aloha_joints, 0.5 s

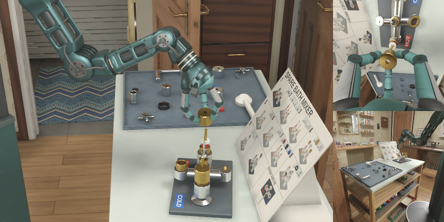R joints 58 22 96 -15 -69 -153, 338 -453 200, 14 -16 -98, -11 98 -18, 37, tips 0 -26 152, 23 13 153, -24 14 152. Torso joints 811. Base. Camera -717 -1299 956, 64 60 -48, 68 -73 -1
[1.010, 0.384, 1.671, -0.267, -1.208, -2.678, 0.25, 0.000, -0.026, 0.152, 0.023, 0.013, 0.153, -0.024, 0.014, 0.152, 0.811, 0.000, 0.000, 0.000]

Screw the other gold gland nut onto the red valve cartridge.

[0.952, 0.331, 1.668, -0.310, -1.053, -2.932, 0.15, 0.000, -0.017, 0.149, 0.012, 0.005, 0.148, -0.012, 0.005, 0.146, 0.811, 0.000, 0.000, 0.000]
